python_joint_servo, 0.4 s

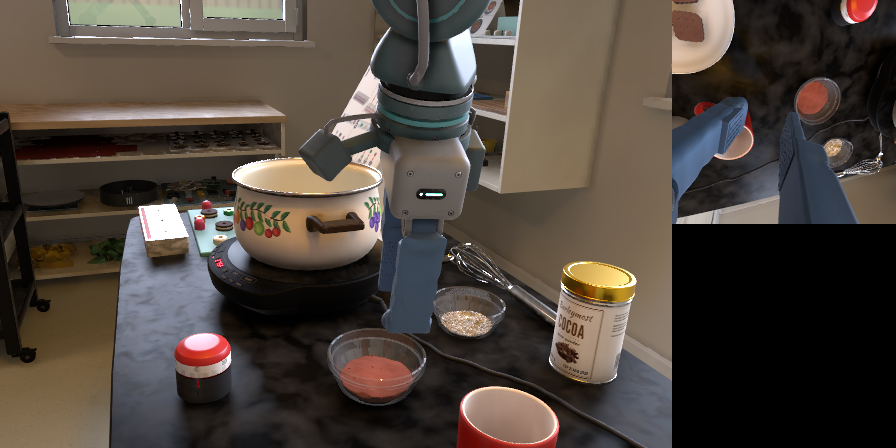R joints -2 43 98 24 44 -24, 595 94 198, -5 28 -96, -14 95 28, 38. Torso joints 247. Base. Camera 582 -352 397, -9 94 -32, 99 10 2
arm.servo_j([-0.043, 0.750, 1.706, 0.418, 0.763, -0.417])
arm.gripper.move(0.038)
torso.move(0.247)
base.move(0.000, 0.000, 0.000)

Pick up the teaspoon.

arm.servo_j([-0.016, 1.016, 1.251, 0.521, 1.027, -0.502])
